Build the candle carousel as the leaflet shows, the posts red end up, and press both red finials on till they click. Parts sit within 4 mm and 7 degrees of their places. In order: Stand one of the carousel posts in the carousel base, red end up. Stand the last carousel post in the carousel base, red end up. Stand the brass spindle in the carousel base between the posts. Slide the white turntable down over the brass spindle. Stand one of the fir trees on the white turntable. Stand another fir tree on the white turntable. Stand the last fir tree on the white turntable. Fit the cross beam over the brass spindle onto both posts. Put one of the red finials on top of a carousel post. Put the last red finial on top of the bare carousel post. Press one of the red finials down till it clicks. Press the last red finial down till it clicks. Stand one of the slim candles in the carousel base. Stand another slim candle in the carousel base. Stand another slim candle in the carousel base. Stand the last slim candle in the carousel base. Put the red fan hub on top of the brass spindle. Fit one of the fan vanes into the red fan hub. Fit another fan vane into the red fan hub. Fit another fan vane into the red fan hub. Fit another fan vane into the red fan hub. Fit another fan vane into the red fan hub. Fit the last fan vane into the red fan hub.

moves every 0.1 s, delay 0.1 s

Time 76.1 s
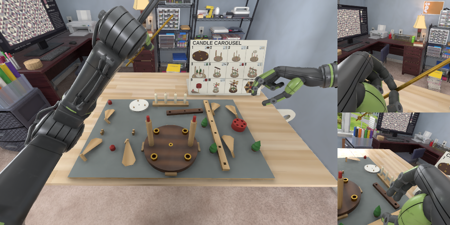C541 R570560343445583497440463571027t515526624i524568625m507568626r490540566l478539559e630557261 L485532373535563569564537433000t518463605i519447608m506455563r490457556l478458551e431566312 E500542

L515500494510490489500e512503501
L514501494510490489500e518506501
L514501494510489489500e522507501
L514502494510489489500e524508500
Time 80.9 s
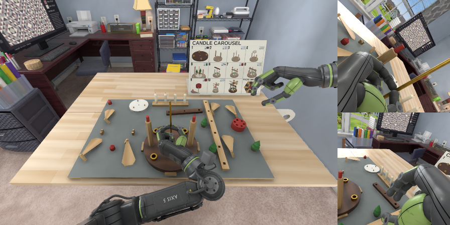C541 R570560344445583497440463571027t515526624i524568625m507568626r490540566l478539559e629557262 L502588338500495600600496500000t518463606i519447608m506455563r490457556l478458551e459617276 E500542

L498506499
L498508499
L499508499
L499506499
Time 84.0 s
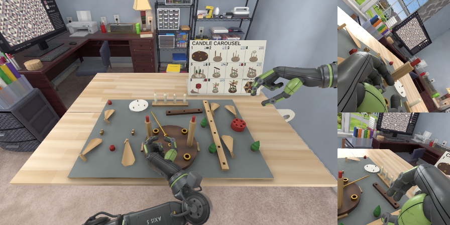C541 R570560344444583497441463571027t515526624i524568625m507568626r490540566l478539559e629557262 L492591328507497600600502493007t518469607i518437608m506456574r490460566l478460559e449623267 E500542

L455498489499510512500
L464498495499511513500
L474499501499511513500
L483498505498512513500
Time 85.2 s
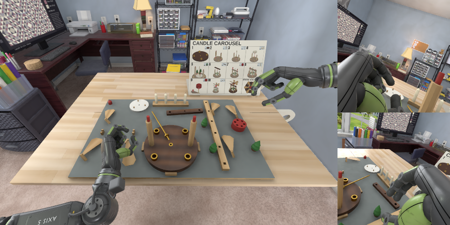C541 R570560344445583497440463571027t515526624i524568625m507568626r490540566l478539559e630557262 L469591332552523582566551444007t518469607i518437608m506456574r490460566l478460559e389600260 E500542

L494498511498513513500
L494497511498512513500
L494497510498512513500
L494497510498513513500e485468498
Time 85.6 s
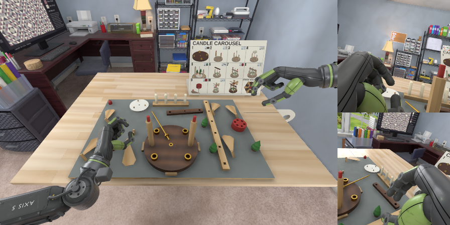C541 R570560344445583497440463571027t515526624i524568625m507568626r490540566l478539559e630557262 L467591337561537570542560432007t518469607i518437608m506456574r490460566l478460559e379585259 E500542

L495498510499513512500e488471499
L496498511499513512500
L498499511498513513500
L499500511498513513500
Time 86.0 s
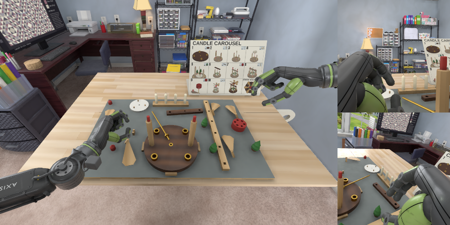C541 R570560344445583497440463571027t515526624i524568625m507568626r490540566l478539559e630557262 L466591342566550556516564425007t518469607i518437608m506456574r490460566l478460559e373573258 E500542

L501502511498513513500
L504502512498513512500
L508503513499513512500
L510504512499513512500
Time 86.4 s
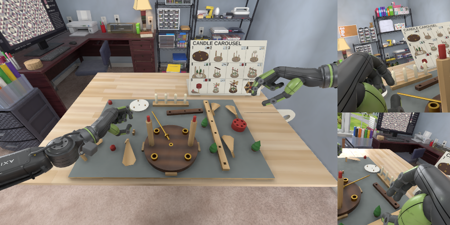C541 R570560344445583497440463571027t515526624i524568625m507568626r490540566l478539559e630557262 L467593347565564541488562422007t518469607i518437608m506456574r490460566l478460559e373567262 E500542

L512505512498513512500
L514506513498513512500
L514507514499513512500
L514507513499513513500
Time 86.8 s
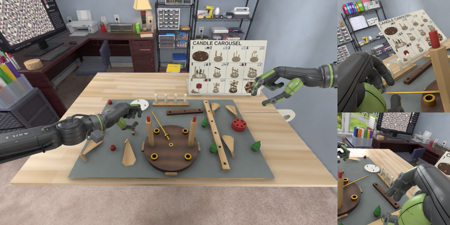C541 R570560344445583497440463571027t515526624i524568625m507568626r490540566l478539559e630557261 L473597352559576527462556426007t518469607i518437608m506456574r490460566l478460559e376557274 E500542

L514507513499513513500
L514506513498513512500
L514507513498513512500
L514507513499513513500
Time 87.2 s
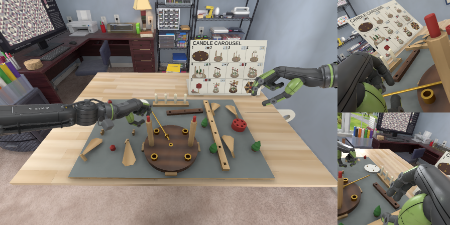C541 R570560343445583497440463571027t515526624i524568625m507568626r490540566l478539559e630557261 L478601358548587514438544435007t518469607i518437608m506456574r490460566l478460559e387541288 E500542

L515507512499513513500
L515507512498513512500
L513507511499512511500
L511505509499510509500
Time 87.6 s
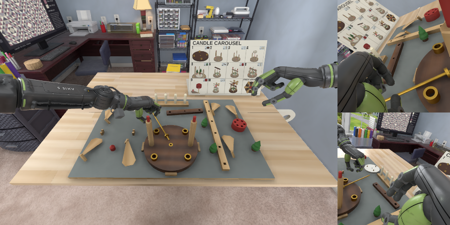C541 R570560343445583497440463571027t515526624i524568625m507568626r490540566l478539559e630556261 L484605363532595504419530449007t518469607i518437608m506456574r490460566l478460559e403531300 E500542

L508503506499507507500
L504502504500504505500e514501507
L502501501500502502500
hold
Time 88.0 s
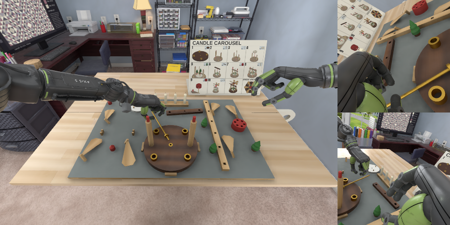C541 R570560343445583497440463571027t515526624i524568625m507568626r490540566l478539559e630557261 L487607366523597500412521457007t518469607i518437608m506456574r490460566l478460559e414529305 E500542

hold
hold
L500509498501500500500
L501518498
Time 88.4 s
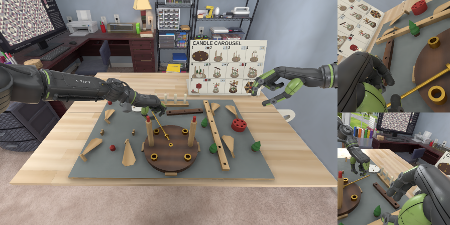C541 R570560343445583497440463571027t515526624i524568625m507568626r490540566l478539559e630556261 L487607366523597500412521457007t518469607i518437608m506456574r490460566l478460559e414529305 E500542

L502520498
L503516499
L502509499
hold
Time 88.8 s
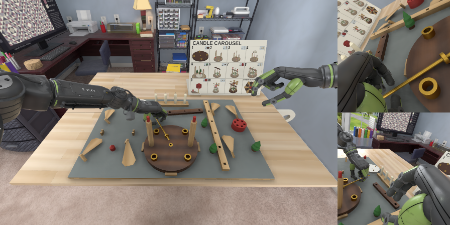C541 R570560343445583497440463571027t515526624i524568625m507568626r490540566l478539559e630556261 L489616366523597500412521458007t518469607i518437608m506456574r490460566l478460559e415535307 E500542

hold
Lt500495500i500505500
hold
Li501505500
Li501505500
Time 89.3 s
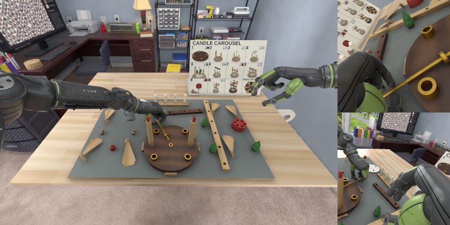C541 R570560343445583497440463571027t515526624i524568625m507568626r490540566l478539559e630556261 L489616366523597500412521458001t518465607i518441608m506456574r490460566l478460559e415536307 E500542

Lt500499500i501505500
Lt500499500i500505500
Lt500502499i500501499
Lt500499498i500502498m500500499r500500499
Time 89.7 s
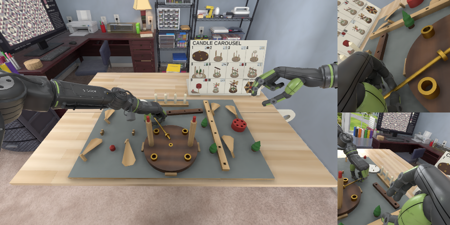C541 R570560343445583497440463571027t515526624i524568625m507568626r490540566l478539559e630556261 L489616366523597500412521457000t518464607i519446609m506456574r490460566l478460559e415536307 E500542

Lt501496497i501504497m500500497r500500497l501500498
Lt501494497i501505497
Lm500500497r500500497l501500497
Lt500495498i501505498m500500497r500500497
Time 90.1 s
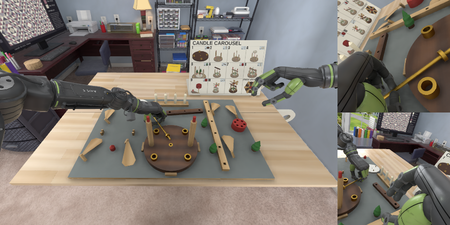C541 R570560343445583497440463571027t515526624i524568625m507568626r490540566l478539559e630556261 L489616366523597500412521457000t518463605i519447607m506456571r490460563l479460557e415536307 E500542

Lm500500497r500500497l500500498
Lt500495498m500500497r500500497l500500498
Li501506497m500500497r500500497l500500498
L499497499t501494498m500500497l500499498
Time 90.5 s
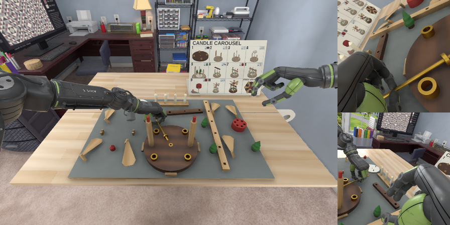C541 R570560343445583497440463571027t515526624i524568625m507568626r490540566l478539559e630556261 L489616366523597500412521457000t517463605i520447608m506456568r490460560l479460555e415536307 E500542

L499488499m500500497r500499498l500499498
L500476498501501501500
L502467497504502502500m500499498r500499498l500499498
L504461497508503502500
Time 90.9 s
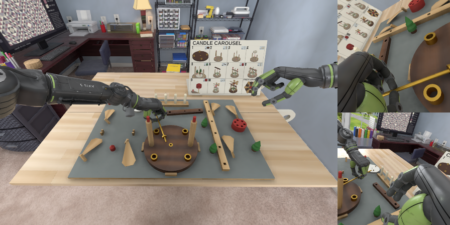C541 R570560343445583497440463571027t515526624i524568625m507568626r490540566l478539559e630556261 L489609366522598502411521459000t517463606i520447608m506456564r490459558l479459552e415532306 E500542

L507454496513503503500
L509447495516504504500m500500499r499498499
L510444494517506505500
L509447494517506505500
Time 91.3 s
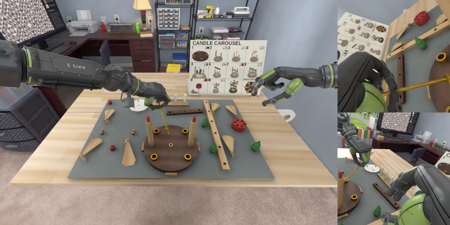C541 R570560343445583497440463571027t515526624i524568625m507568626r490540566l478539559e630556261 L492589365517596521408523469000t517463606i520448608m506455563r490458556l478459551e415517300 E500542

L509456494517505505500
L509468493517505505500
L509481492518505505500
L508491491518504504500
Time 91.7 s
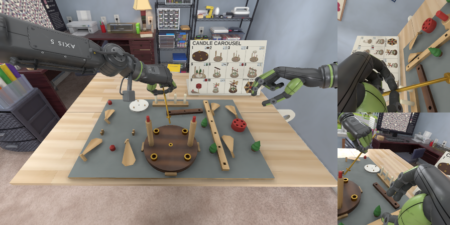C541 R570560343445583497440463571027t515526624i524568625m507568626r490540566l478539559e630557261 L497571364512589544404522482000t518463606i520448608m506455563r490457556l478458551e417503293 E500542

L507497490518504504500
L507499489518504504500
L507500486518504504500
L506501484518504504500
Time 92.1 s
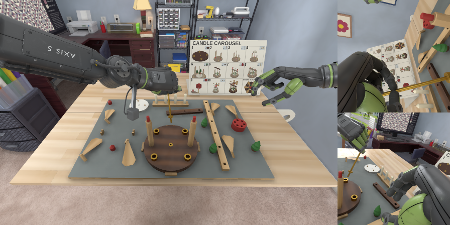C541 R570560343445583497440463571027t515526624i524568625m507568626r490540566l478539559e630557261 L500570361510574566402519494000t518463606i520448608m506455563r490457556l478458551e419498290 E500542

L505501480518503504500
L504501477518503504500
L502501475518502503500e505499501
L502502475518502503500e499507507
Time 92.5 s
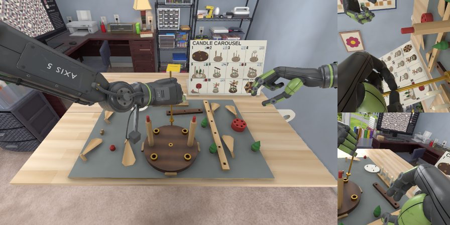C541 R570560343445583497440463571027t515526624i524568625m507568626r490540566l478539559e630557261 L503570353510554584401513504000t518463606i520448608m506455563r490457556l478458551e424494287 E500542

L500505477519501503500e500514513
L499508480519500503500e500521519
L498511483519499503500e500529525
L498512485519499503500e501536528
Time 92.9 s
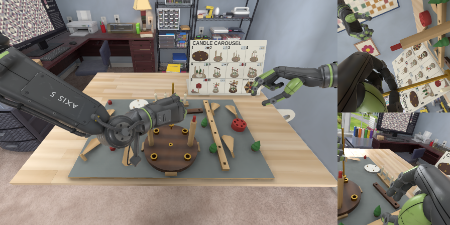C541 R570560344445583497440463571027t515526624i524568625m507568626r490540566l478539559e630557261 L503572344509528595400506508000t518463606i520448608m506455563r490457556l478458551e423499293 E500542

L498513487518499502500e503540527
L497513489516498501500e504541524
L497515491512498501500e501539519
L498514495507499501500e497534513
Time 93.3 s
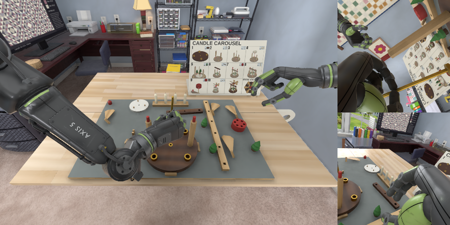C541 R570560343445583497440463571027t515526624i524568625m507568626r490540566l478539559e630557261 L502577339507504600400501507000t518463606i520448608m506455563r490457556l478458551e424516304 E500542

L498509498
L499502499501500500500
hold
hold
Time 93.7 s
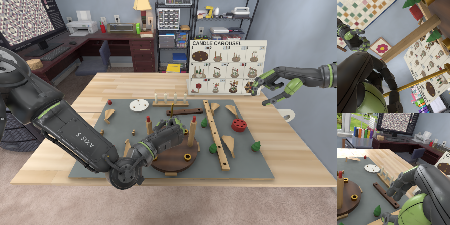C541 R570560343445583497440463571027t515526624i524568625m507568626r490540566l478539559e630557261 L502581338506500600400500506000t518463606i520448608m506455563r490457556l478458551e423525307 E500542

L499500498497500499500e494502499
L498500498494500498500e489503498
L498501499491500498500e484505496
L499501499489500498500e482506495
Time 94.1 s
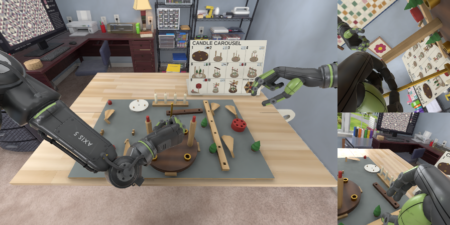C541 R570560343445583497440463571027t515526624i524568625m507568626r490540566l478539559e630557261 L502581338506506600400502506000t518463606i520448608m506455563r490457556l478458551e421526307 E500542

L499501498489500498500e484506495
L499500498492501498500
L499500499494501499500e491504497
L500499500496500499500
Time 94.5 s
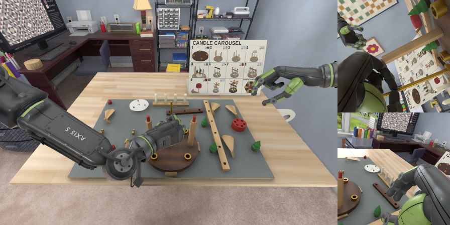C541 R570560343445583497440463571027t515526624i524568625m507568626r490540566l478539559e630557261 L502583337507520598400506506000t518463606i520448608m506455563r490457556l478458551e414528305 E500542

Le496504500
hold
hold
L499500497
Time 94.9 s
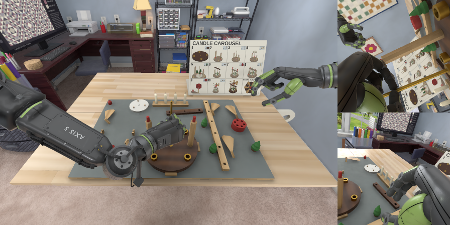C541 R570560343445583497440463571027t515526624i524568625m507568626r490540566l478539559e630557261 L503583338507523597400506505000t518463606i520448608m506455563r490457556l478458551e412530305 E500542

L499501497
L499501498
hold
hold
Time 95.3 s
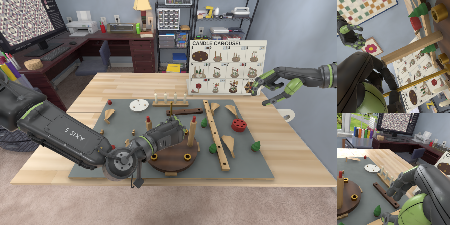C541 R570560343445583497440463571027t515526624i524568625m507568626r490540566l478539559e630557261 L503584337507523597400506505000t518463606i520448608m506455563r490457556l478458551e412531305 E500542

hold
L498500498
L498502499e496509500
L499504499e495513501
L499504499e496513501
Lt502494497e497506501
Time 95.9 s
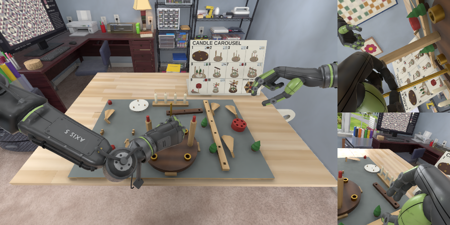C541 R570560343445583497440463571027t515526624i524568625m507568626r490540566l478539559e630557261 L502585337507523597400506505000t518463606i520448608m506455563r490457556l478458551e411534305 E500542

hold
L499499499
hold
hold
